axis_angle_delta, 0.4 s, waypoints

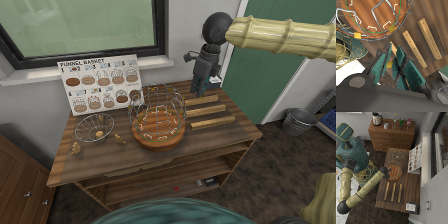R 592 -212 1108, 10 8 -99, 69 -73 0, 14. Base. Head -9 44. Camera 131 -14 1458, 71 -11 -70, -16 -99 0

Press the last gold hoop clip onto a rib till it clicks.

position: -5.3 8.5 2.1; rotation: 0.01 0.03 1.00 24.1; gripper: 0.0
base: 0.0 0.0 0.0
